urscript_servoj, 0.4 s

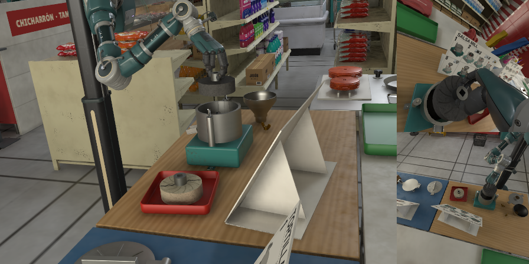R joints 15 40 9 111 18 -99 38, 502 -423 280, -1 0 -100, 76 -65 -1, 27, tips 15 26 124, 25 68 126, 7 67 125, -10 43 56, -22 42 51. Torso joints 842. Base. Camera 652 -1729 588, -16 92 -36, 99 13 -9
servoj([0.2635, 0.7034, 0.1547, 1.9382, 0.3157, -1.7347, 0.6647])
rq_move(183)
set_thumb([0.015, 0.026, 0.124])
set_index([0.025, 0.068, 0.126])
set_middle([0.007, 0.067, 0.125])
set_ring([-0.010, 0.043, 0.056])
set_little([-0.022, 0.042, 0.051])
set_torso([0.842])
set_base([0.000, 0.000, 0.0000])

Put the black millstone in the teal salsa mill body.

servoj([0.2368, 0.6950, 0.1587, 1.9327, 0.3117, -1.7037, 0.6604])
rq_move(223)
set_thumb([0.020, 0.062, 0.109])
set_index([0.021, 0.047, 0.119])
set_middle([0.006, 0.049, 0.117])
set_little([-0.021, 0.041, 0.052])
set_base([0.000, 0.000, -0.0001])
